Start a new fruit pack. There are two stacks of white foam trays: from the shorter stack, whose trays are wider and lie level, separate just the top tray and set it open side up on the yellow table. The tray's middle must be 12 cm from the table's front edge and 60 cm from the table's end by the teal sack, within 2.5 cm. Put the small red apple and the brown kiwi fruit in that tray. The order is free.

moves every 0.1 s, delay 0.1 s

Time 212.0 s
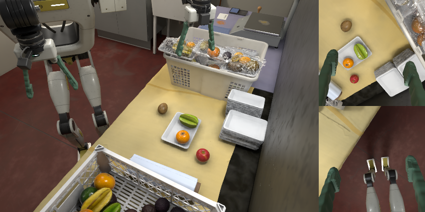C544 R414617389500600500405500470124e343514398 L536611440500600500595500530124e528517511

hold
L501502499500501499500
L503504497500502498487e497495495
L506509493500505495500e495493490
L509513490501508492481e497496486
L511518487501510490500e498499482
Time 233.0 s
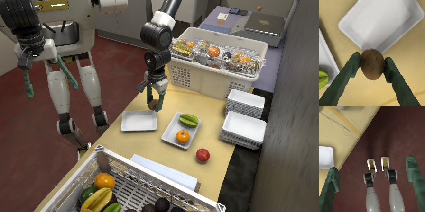C544 R414617389500600500405500470124e343514399 L492671425496600504441494581042e527542465

L482512482495510496500e494519480
L489518489497506498500e498524486
L495521494e503526493
L499520498e504522497
L499516500499500500500
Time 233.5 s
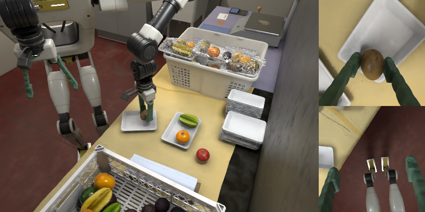C544 R414617389500600500405500470124e343514398 L486680419500600501450499586042e526554457

L499510500
L500505500500500500513
hold
hold
hold
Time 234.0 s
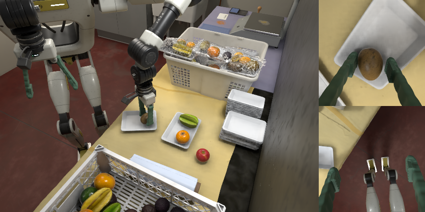C544 R414617389500600500405500470124e343514398 L486683419500600500450500586056e526556457

hold
hold
L500497500
L500493500
L500485500
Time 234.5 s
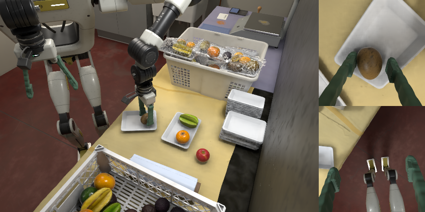C544 R414617389500600500405500470124e343514398 L486682419500600500450500586056e526555457

L501477499500500500505
L507473495499498501500
L514473490498496502500
L525480484496494503500
L534488477495491505506e514503525
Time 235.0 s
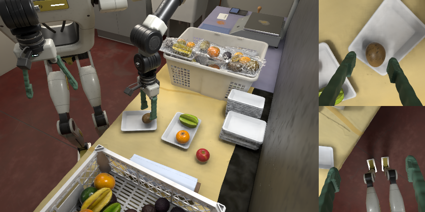C544 R414617389500600500405500470124e343514398 L493669415497600496445502583061e530547466

L540494473495490506500e514509523
L543497471494489506500
L544497470493488505500
L544497469493488505507
L544498470493489506500
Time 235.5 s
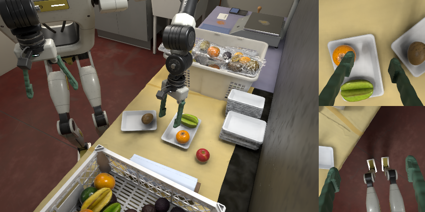C544 R414617389500600500405500470124e343514399 L516666398488598484428503569073e535552474

L544498470493489506507
L544498470493488505500
L543497471493488505500e501516497
L539497473494490504500
L534498477494491504500
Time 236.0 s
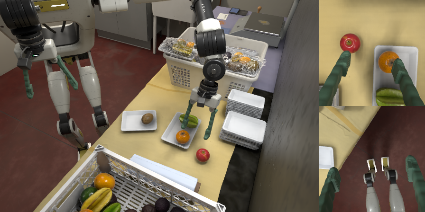C544 R414617389500600500405500470124e343515399 L539665382482593469415501553080e536559472

L524498482495493503500
L515500490497496501500
L506499495
hold
L500500500
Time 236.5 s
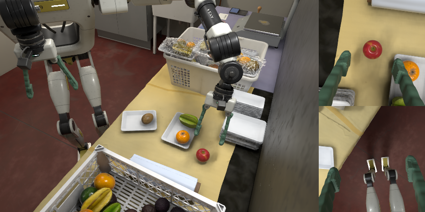C544 R414617389500600500405500470124e343515399 L547664376481591464412500547080e535562470

hold
L500502500500500500495
L498507498
L497513496
L495522492
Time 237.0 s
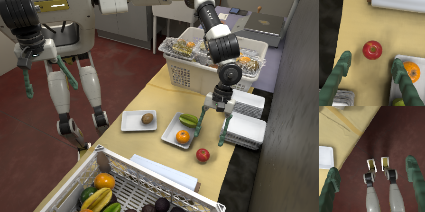C544 R414617389500600500405500470124e343515399 L546667376481591464412500547075e535563469

L494529489
L493529490
L495524491
L496519492
L496516494
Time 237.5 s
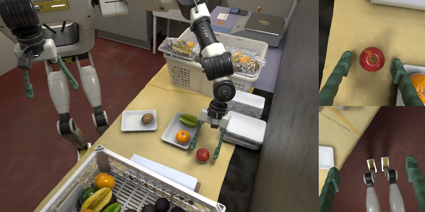C544 R414617389500600500405500470124e343515399 L543681370481591464412500547075e531572461

L498512496
L499507496
L499503498
hold
hold
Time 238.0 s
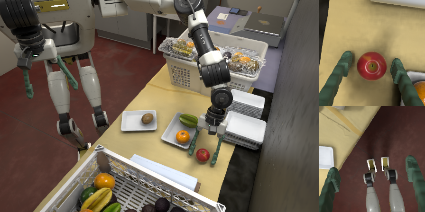C544 R414617389500600500405500470124e343515399 L542685369481591464412500547075e530575459

L500500500500499500470
hold
hold
hold
hold
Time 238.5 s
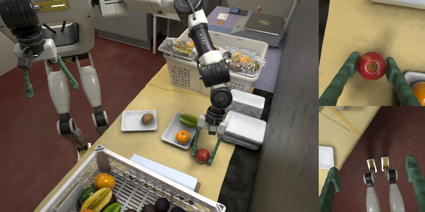C544 R414617389500600500405500470124e343515399 L542685369481591464411500546049e530575459

hold
L500499500500500500495
L500496500
L500490500
L500479500e503489505
L500470501e505485507
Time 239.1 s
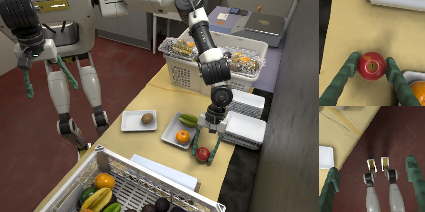C544 R414617389500600500405500470124e343514399 L542680369482591463411501546049e531572461

L500470500
L500477500
L500487500
L500496500
hold
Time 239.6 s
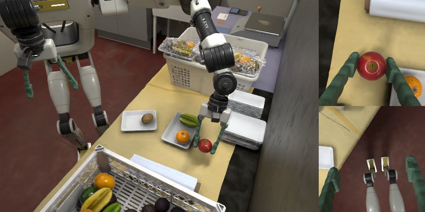C544 R414617389500600500405500470124e343514398 L542670369482591464411500546049e532566463

hold
L495498503500502500500
L488497507500504500500
L478494514500507500500
L469492520500509501500
L462490525500511501500
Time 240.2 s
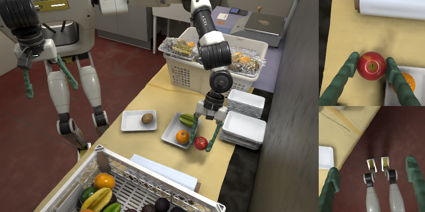C544 R414617389500600500405500470124e343514398 L535668373479591465415501553049e535562469

L458489527501513501500
L455489528501514501500e507489519
L455490528501514500500e507493519
L456493528500514501500e504493515
L456497528501514501500e503495510
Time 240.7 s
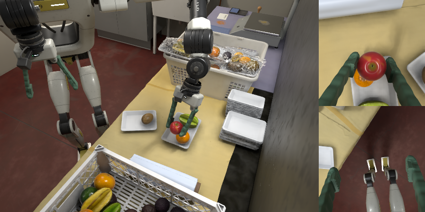C544 R414617389500600500405500470124e343515398 L511663389471591471430501572049e538556480

L455501527500514501500
L455507528501514501500
L456510528501514501500
L456512527500513500500
L457513528500513500500
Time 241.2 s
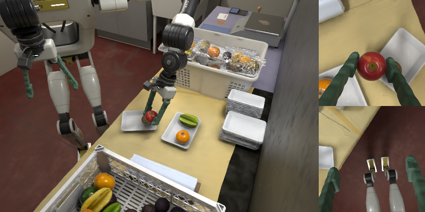C544 R414617389500600500405500470124e343514398 L487666405464591480452500587049e539556480

L459513527500513501500e497508491
L465515522500511501500e498510490
L474519516500508501500
L484522510
L492523505500502500500
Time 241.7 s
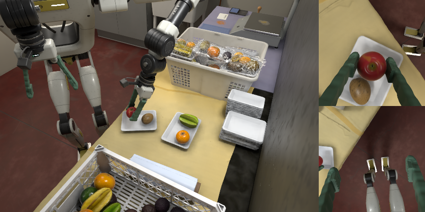C544 R414617389500600500405500470124e343514399 L468675417461591487470500595049e537561474

L498520502
L500515500
L501510500
L500506500500500500512
L500502500
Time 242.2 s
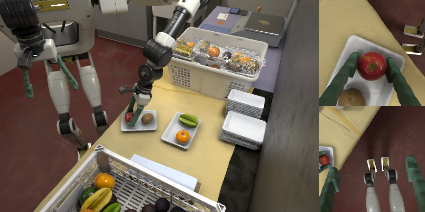C544 R414617389500600500405500470124e343514398 L467684418461591488471500596049e536565471

hold
hold
hold
hold
L500497500
L500494500
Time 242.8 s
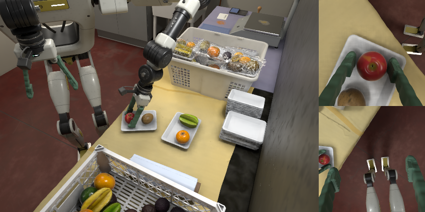C544 R414617389500600500405500470124e343514398 L467684418461591488471500596061e536564471

L500488500
L500481500500500500505
L501472500e504487512
L503464501500500500511
L505459502
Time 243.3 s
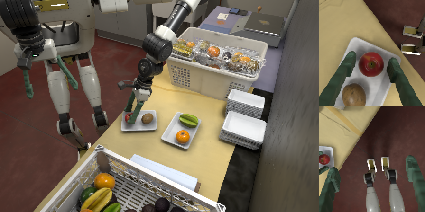C544 R414617389500600500405500470124e343514398 L468673418461591487471501596065e538558477

L507458503501500500509
L508461503
L507468502
L506478501e501492511
L504486501e501499507
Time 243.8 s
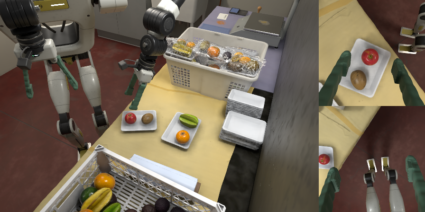C544 R414617389500600500405500470124e343514398 L471652419461591487470501595079e539549486

Le501500503
L500499500
hold
hold
hold
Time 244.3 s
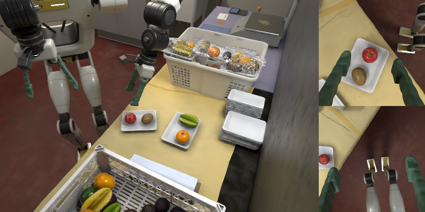C544 R414617389500600500405500470124e343514398 L472650419461591488470500596079e539549487

hold
hold
hold
hold
hold
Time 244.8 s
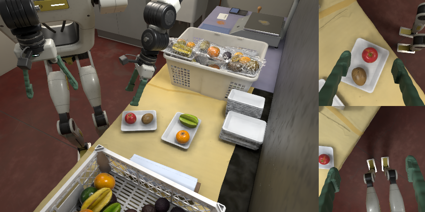C544 R414617389500600500405500470124e343514398 L472650419461591488470500596079e539549487

hold
hold
hold
hold
hold
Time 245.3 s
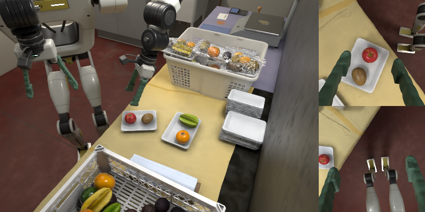C544 R414617389500600500405500470124e343514398 L472650419461591488470500596079e539549487

done
